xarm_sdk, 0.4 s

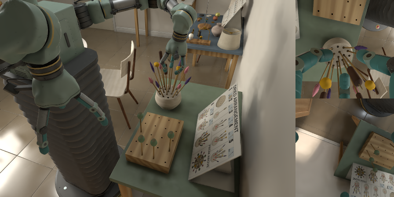R 431 -282 498, 0 0 -100, 0 100 0, 142, tips 0 -82 147, 71 41 147, -71 41 147. L 486 260 347, -16 -6 -98, -64 -75 15, 42, tips 0 29 147, 25 -14 146, -25 -15 147. Base. Camera 761 -485 862, -36 66 -66, 89 45 -4
right.set_servo_cartesian([431.4, -281.8, 497.8, 180.0, -0.2, 179.9])
right.set_gripper_position(850)
right.move_thumb(0.0, -81.8, 146.7)
right.move_index(70.7, 40.8, 146.7)
right.move_middle(-70.7, 40.8, 146.7)
left.set_servo_cartesian([486.0, 259.9, 346.6, 171.2, 4.9, -41.4])
left.set_gripper_position(252)
left.move_thumb(0.0, 28.7, 146.6)
left.move_index(25.2, -14.5, 146.3)
left.move_middle(-25.3, -14.8, 146.8)
base.move(0.0, 0.0, 0.0)

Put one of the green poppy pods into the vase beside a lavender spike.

right.set_servo_cartesian([431.4, -282.1, 497.7, 179.9, -0.2, 179.9])
left.set_servo_cartesian([457.2, 175.3, 296.9, 173.8, 0.9, -62.4])
left.set_gripper_position(253)
left.move_thumb(0.0, 28.8, 146.9)
left.move_index(25.3, -14.3, 146.6)
left.move_middle(-25.5, -14.8, 146.8)
